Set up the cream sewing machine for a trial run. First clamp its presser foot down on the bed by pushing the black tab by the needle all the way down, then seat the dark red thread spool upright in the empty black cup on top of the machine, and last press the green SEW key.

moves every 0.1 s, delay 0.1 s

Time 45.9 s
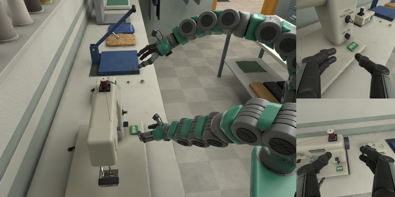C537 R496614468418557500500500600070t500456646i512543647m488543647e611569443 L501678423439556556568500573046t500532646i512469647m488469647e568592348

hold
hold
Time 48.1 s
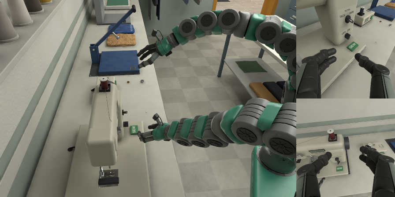C537 R496614468418557500500500600070t500456646i512543647m488543647e611569443 L501678423439556556568500573046t500532646i512469647m488469647e568592349

hold
hold
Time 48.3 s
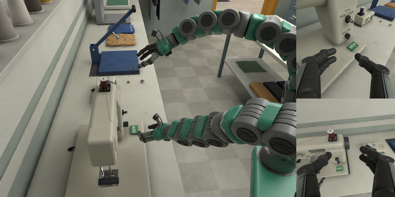C537 R496614468418557500500500600070t500456646i512543647m488543647e611569443 L501678423439556556568500573046t500532646i512469647m488469647e568592349

hold
hold
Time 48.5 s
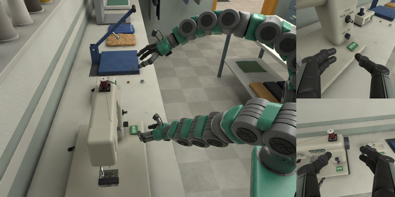C537 R496614468418557500500500600070t500456646i512543647m488543647e611569443 L501678423439556556568500573046t500532646i512469647m488469647e568592349

hold
hold
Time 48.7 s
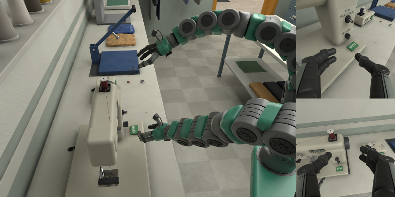C537 R496614468418557500500500600070t500456646i512543647m488543647e611569443 L501678423439556556568500573046t500532646i512469647m488469647e568592349

hold
hold
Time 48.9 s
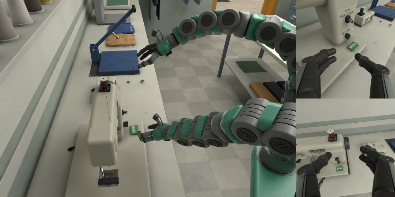C537 R496614468418557500500500600070t500456646i512543647m488543647e611569443 L501678423439556556568500573046t500532646i512469647m488469647e568592349

hold
hold
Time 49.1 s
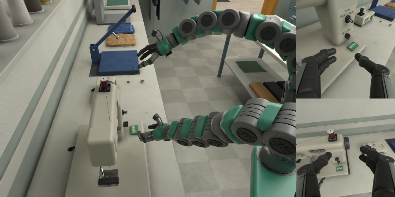C537 R496614468418557500500500600070t500456646i512543647m488543647e611569443 L501678423439556556568500573046t500532646i512469647m488469647e568592349

hold
hold
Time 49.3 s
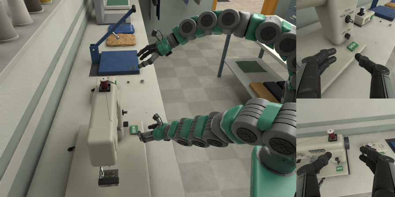C537 R496614468418557500500500600070t500456646i512543647m488543647e611569443 L501678423439556556568500573046t500532646i512469647m488469647e568592349

hold
hold
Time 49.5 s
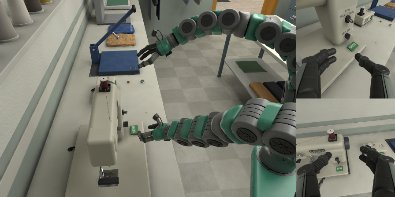C537 R496614468418557500500500600070t500456646i512543647m488543647e611569443 L501678423439556556568500573046t500532646i512469647m488469647e568592349

done
